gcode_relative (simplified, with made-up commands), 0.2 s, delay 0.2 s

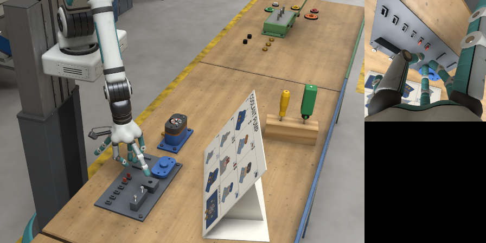R 381 -333 85, 12 -3 -99, 37 93 2, 17, tips 0 -16 146, 111 -36 131, 10 13 146, -10 13 146, -112 -37 129. Base. Camera 853 -1444 1020, -22 81 -55, 96 28 3

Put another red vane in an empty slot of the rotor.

G91 G1 X-1.7 Y-7.0 Z-16.7 A-0.5 B-0.4 C4.8 S16.8
